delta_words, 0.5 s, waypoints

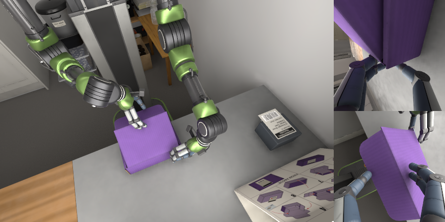R -149 587 379, 38 92 -10, 4 -13 -99, 83, tips 0 -49 146, 12 50 147, -12 51 147. L -20 708 239, -75 62 -24, 59 79 18, 13, tips 0 15 145, 12 -15 147, -12 -15 147. Base. Camera 753, -7 83 56, 100 8 0

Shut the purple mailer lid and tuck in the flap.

R left 1 down 11 near 9 tipnear 17 tipright 1 close 18t500509500i500491500m500491500 L right 0 open 1t500500500i500500500m500499500
